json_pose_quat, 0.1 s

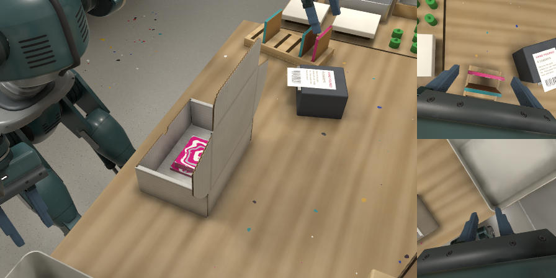R 381 -343 142, 29 -8 -95, -26 -97 0, 36. L 566 509 133, 47 -5 -88, -13 -99 -1, 109. Base. Camera 777 -486 660, -35 61 -71, 87 50 0
{"right": {"position": [0.381, -0.343, 0.142], "rotation": [0.021, 0.980, -0.127, 0.152], "gripper": 0.036}, "left": {"position": [0.566, 0.509, 0.133], "rotation": [0.010, 0.968, -0.063, 0.242], "gripper": 0.109}, "base": [0.000, 0.000, 0.000]}

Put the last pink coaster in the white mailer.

{"left": {"position": [0.568, 0.506, 0.106], "rotation": [0.009, 0.968, -0.058, 0.242]}}
